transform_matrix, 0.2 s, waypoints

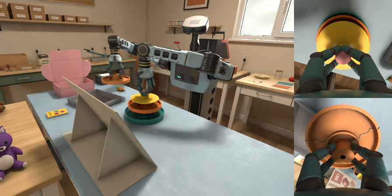R 484 -308 169, 11 15 -98, -81 59 0, 31, tips 19 -23 130, 19 25 131, -19 23 131, -19 -25 131. L 508 6 141, 0 1 -100, 35 -94 -1, 0, tips 20 4 130, 19 -11 130, -19 -15 130, -19 15 130. Base. Camera 1080 628 438, -64 -67 -37, -73 68 2
right matrix: -0.581 -0.806 0.113 0.484 -0.791 0.592 0.154 -0.308 -0.191 0.000 -0.982 0.169; gripper: 0.031; thumb: 0.019 -0.023 0.130; index: 0.019 0.025 0.131; middle: -0.019 0.023 0.131; ring: -0.019 -0.025 0.131
left matrix: 0.936 0.351 -0.004 0.508 0.351 -0.936 0.006 0.006 -0.002 -0.007 -1.000 0.141; gripper: 0.000; thumb: 0.020 0.004 0.130; index: 0.019 -0.011 0.130; middle: -0.019 -0.015 0.130; ring: -0.019 0.015 0.130
base: 0.000 0.000 0.000

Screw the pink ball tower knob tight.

right matrix: -0.581 -0.806 0.114 0.483 -0.791 0.592 0.155 -0.309 -0.192 0.000 -0.981 0.170; gripper: 0.016; thumb: 0.018 -0.009 0.126; index: 0.020 0.001 0.122; middle: -0.018 0.000 0.122; ring: -0.019 0.000 0.121
left matrix: 0.951 -0.308 -0.007 0.506 -0.308 -0.951 0.002 0.004 -0.007 0.000 -1.000 0.141; thumb: 0.019 -0.002 0.126; index: 0.019 -0.001 0.126; middle: -0.019 -0.003 0.126; ring: -0.019 0.004 0.126
